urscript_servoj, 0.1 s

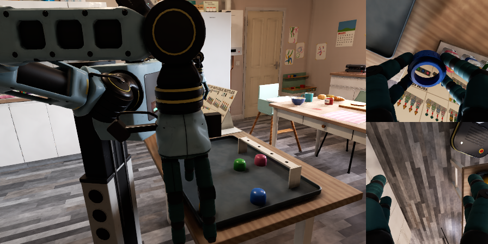R joints 46 124 -38 123 -64 88 80, 291 -449 293, 0 0 -100, -34 94 0, 112, tips 19 -66 131, 19 66 131, -19 66 131, -19 -66 131. L joints 82 133 -73 120 -79 96 136, 195 542 251, 1 -1 -100, -85 53 -1, 36, tips 19 26 130, 19 -26 131, -19 -27 131, -19 27 131. Torso joints 733. Base. Camera 348 -717 492, -19 94 -29, 98 18 -5
servoj([0.8014, 2.1645, -0.6687, 2.1501, -1.1196, 1.5283, 1.3891]) # right
rq_move(0) # right
set_thumb([0.019, -0.066, 0.131]) # right
set_index([0.019, 0.066, 0.131]) # right
set_middle([-0.019, 0.066, 0.131]) # right
set_ring([-0.019, -0.066, 0.131]) # right
servoj([1.4298, 2.3292, -1.2824, 2.0926, -1.3809, 1.6759, 2.3759]) # left
rq_move(173) # left
set_thumb([0.019, 0.026, 0.130]) # left
set_index([0.019, -0.026, 0.131]) # left
set_middle([-0.019, -0.027, 0.131]) # left
set_ring([-0.019, 0.027, 0.131]) # left
set_torso([0.733])
set_base([0.000, 0.000, 0.0000])

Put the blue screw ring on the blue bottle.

servoj([0.8012, 2.1645, -0.6648, 2.1491, -1.1186, 1.5313, 1.3896]) # right
servoj([1.3932, 2.3508, -1.3633, 1.8445, -1.4297, 1.6082, 2.5331]) # left
rq_move(206) # left
set_thumb([0.018, 0.017, 0.128]) # left
set_index([0.019, -0.012, 0.126]) # left
set_middle([-0.019, -0.011, 0.126]) # left
set_ring([-0.019, 0.011, 0.126]) # left
set_torso([0.732])
set_base([0.000, 0.000, 0.0001])
